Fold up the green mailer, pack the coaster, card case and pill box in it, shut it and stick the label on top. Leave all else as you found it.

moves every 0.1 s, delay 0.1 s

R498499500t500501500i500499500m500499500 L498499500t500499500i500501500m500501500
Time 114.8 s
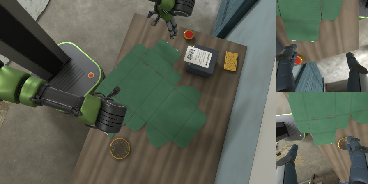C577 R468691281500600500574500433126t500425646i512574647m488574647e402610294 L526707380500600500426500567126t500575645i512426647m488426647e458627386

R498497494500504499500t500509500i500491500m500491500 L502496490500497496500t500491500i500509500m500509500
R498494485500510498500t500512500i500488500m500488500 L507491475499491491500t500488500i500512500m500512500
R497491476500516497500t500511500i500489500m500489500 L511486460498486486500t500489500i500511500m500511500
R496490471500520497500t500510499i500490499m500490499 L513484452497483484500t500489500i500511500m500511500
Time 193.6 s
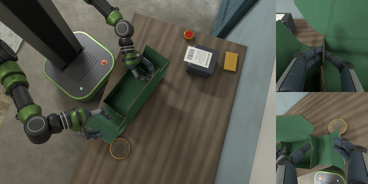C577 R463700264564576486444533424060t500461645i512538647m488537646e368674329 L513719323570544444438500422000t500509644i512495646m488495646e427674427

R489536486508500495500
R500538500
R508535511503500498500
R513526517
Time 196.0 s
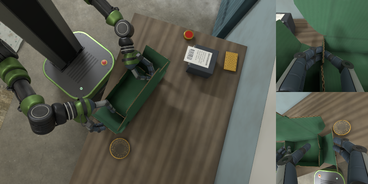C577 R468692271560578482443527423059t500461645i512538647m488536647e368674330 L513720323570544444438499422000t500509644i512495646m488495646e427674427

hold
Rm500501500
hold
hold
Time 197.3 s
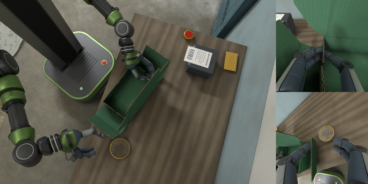C577 R458701247568573488445539426060t500461645i512538647m488537647e372672317 L513720323570544444438499422000t500509644i512495646m488495646e427674427

R509531506506500495500
R514518516506500496500
R519504523505500496500
R521495527504500497500
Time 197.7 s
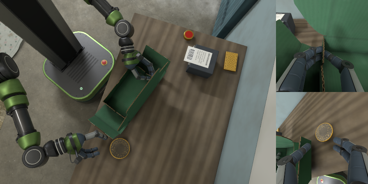C577 R460712248572569493448547429060t500461645i512538647m488537647e373671315 L513720323570544444438499422000t500509644i512495646m488495646e427674427

R523490530504500497500
R523489531505500497500
R523491532505500496500
R524492532505500496500
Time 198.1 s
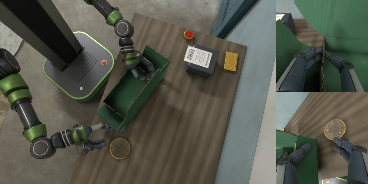C577 R467710256574567496449552431059t500461645i512538647m488537647e373672320 L513720323570544444438499422000t500509644i512495646m488495646e427674427

R524496532505500496500
R524500532505500496500
R523504531
R523507531
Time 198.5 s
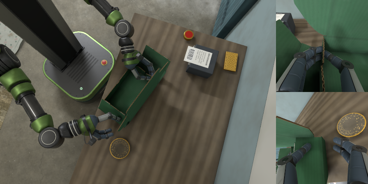C577 R474708267577564500451558435059t500462645i512538647m488537647e372673324 L513720323570544444438499422000t500509644i512495646m488495646e427674427

R522509530498500502500
R520510528495500504500
R515507520t500499500
hold
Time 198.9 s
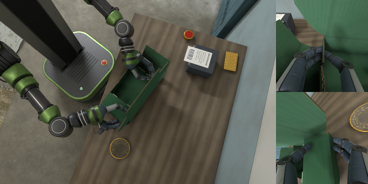C577 R481710276576565499451557434059t500462645i512538647m488537647e372674327 L513720323570544444438499422000t500509644i512495646m488495646e427674427

Rt500499500
hold
Rm500497500
hold
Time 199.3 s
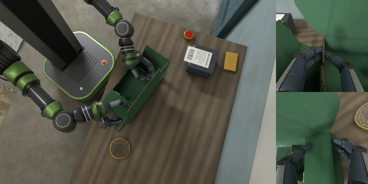C577 R483711279575566498450555433061t500461645i512538647m488540647e371674328 L513719323570544444438499422000t500509644i512495646m488495646e427674427

R501502500499500501500t500504500i500496500m500499500
R501506500494500505500t500505500i500495500
R501510501488499509500i500495500m500499500
R502514501483499512500t500505500i500495500m500499500
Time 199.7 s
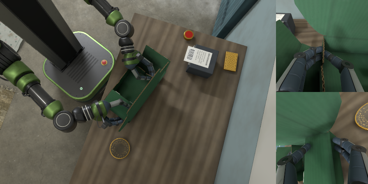C577 R483711279574567497449553432059t500462645i512535647m488540647e371674328 L513719323570544444438499422000t500509644i512495646m488495646e427674427

R502514500481500514500t500505500i500495500
R501514499482500513500t500505500i500499500
R500513499483500512500t500501500
R500513499485500511500t500505499i500496499m500495500
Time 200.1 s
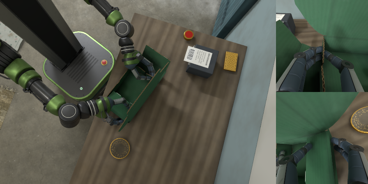C577 R484716279565575484444532423053t500465646i512531647m488539647e371674329 L514719323570544444438499422000t500509644i512495646m488495646e427674427

R500514499486500511500
R500513498488500510500
R499513498490500508500
R499512497492500507500t500505500i500496500m500496500
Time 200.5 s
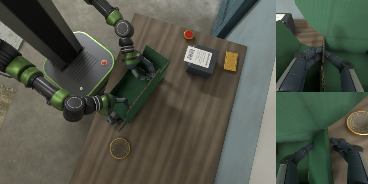C577 R483719279556578472441513420046t500469645i512528646m488535647e372674330 L514719323570543444438499422000t500509644i512495646m488495646e427674427

R498511497494500505500
R498509496497500502500t500505500
R497507495501500499500t500505499i500497500m500496499
R496505494504500497500t500505499i500496500m500496499
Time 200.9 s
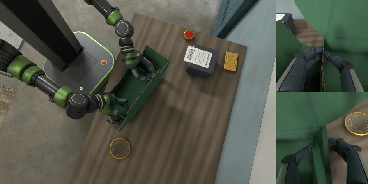C577 R483723278551579466441503419040t500472645i512525646m488532647e372674330 L514719323570543444438499422000t500509644i512495646m488495646e427674427

R496503494506500496500t500506499i500496499m500496499
R497501495507500495500t500506499i500496499m500496499
R497500496507500495500t500508498i500496499m500496499
R498499496507500495500t500508498i500495499m500495499
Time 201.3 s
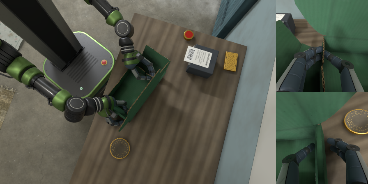C577 R482724277554578470441510420033t500475644i512521645m488528646e372674330 L514719323570543444438499422000t500509644i512495646m488495646e427674427

R498498497506500495500t500509498i500495500m500495500
Rt500509498i500495499m500495500
Rt500509498i500495500m500495500
R500499498t500510497i500495499m500495499
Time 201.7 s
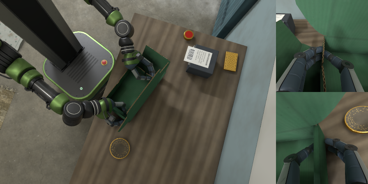C577 R482724276558577475442518420022t500480644i512515645m488522645e372674329 L514719323570543443438499422000t500509644i512495646m488495646e427674427

Rt500511497i500494499m500494499
Rt500511497i500494499m500494499
Rt500511496i500494498m500494499
Rt500512496i500492498m500495499 L499506499
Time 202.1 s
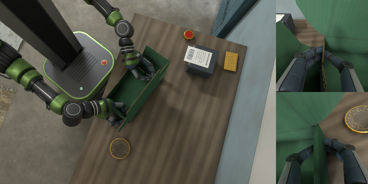C577 R482724276559577476442519421013t500484643i512512644m488516644e372674329 L513719322570543443438499422000t500509644i512495646m488495646e427674427

R500500499499500501500t500506498i500496499m500499500
R500501499496500503500t500499500i500501500m500502500
R500502500493500506500t500498500i500502500m500503500
R501502501491500507500t500498500i500503500m500504500
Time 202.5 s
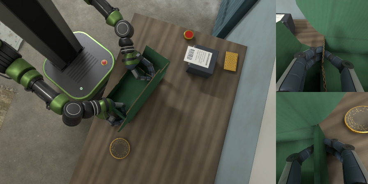C577 R482724276558578475442517420013t500484644i512512645m488515644e372674329 L513719322570543443438499422000t500509644i512495646m488495646e427674427

R501502501492500506500m500501500
R501501501494500504500
hold
Rt500501499
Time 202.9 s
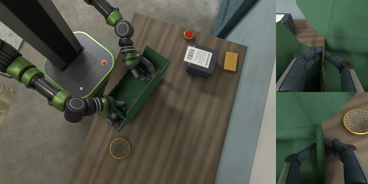C577 R482724276553579468441506419018t500480644i512514645m488517644e372674330 L513719322570543443438499422000t500509644i512495646m488495646e427674427

hold
hold
hold
R500500500499500501500t500496502i500499502m500500503
